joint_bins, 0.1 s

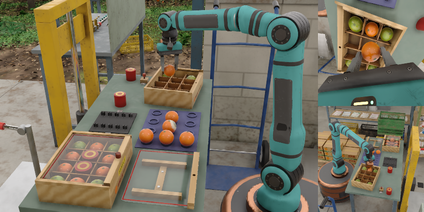R joints 26 2 98 1 80 35, 612 -269 960, 0 1 -100, 87 49 1, 55. Base. Camera 225 1265 1570, 25 -85 -46, -96 -27 -2

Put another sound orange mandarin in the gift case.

136 132 124 128 128 120 120 128 128 128
